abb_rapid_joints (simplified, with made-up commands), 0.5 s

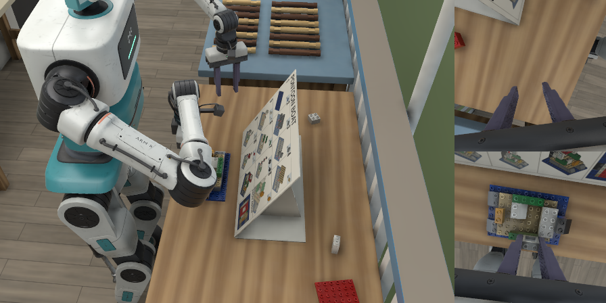R joints 65 21 -93 123 -116 92 -75, 274 -37 75, 0 0 -100, -6 -100 0, 31. L joints 72 68 -92 119 74 -77 -15, 367 298 83, 0 0 -100, -93 -36 0, 50. Torso joints 394. Base. Camera 419 -974 1067, -3 70 -71, 100 3 -1
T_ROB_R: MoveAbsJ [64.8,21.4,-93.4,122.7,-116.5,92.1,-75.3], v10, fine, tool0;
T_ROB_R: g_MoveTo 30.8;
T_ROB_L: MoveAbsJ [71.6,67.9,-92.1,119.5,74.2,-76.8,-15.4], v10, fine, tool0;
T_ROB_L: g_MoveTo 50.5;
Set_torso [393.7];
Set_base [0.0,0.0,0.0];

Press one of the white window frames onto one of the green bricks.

T_ROB_R: MoveAbsJ [65.0,21.4,-93.2,122.9,-116.1,92.3,-75.2], v10, fine, tool0;
T_ROB_R: g_MoveTo 45.8;
Set_base [-0.1,-0.1,0.0];
